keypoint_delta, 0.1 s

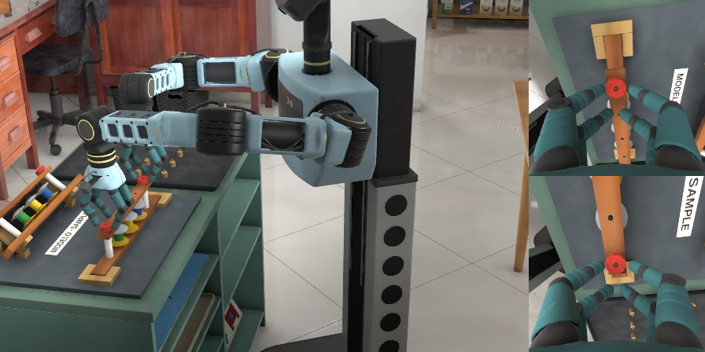R -311 834 1778, 0 100 0, -95 0 31, 30, tips 18 -23 130, 19 23 131, -19 11 127, -19 -12 127. L -360 833 1547, 0 100 0, -95 0 31, 30, tips 19 22 130, 19 -24 131, -19 -12 128, -19 11 127. Base. Camera 947, -1 43 90, 100 2 0

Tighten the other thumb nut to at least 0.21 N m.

R496499501509501509491501490t500497501i500503500m500513504r500488504 L496500501489500490510499509t500504500i500496500m500488503r500513504 B500500500
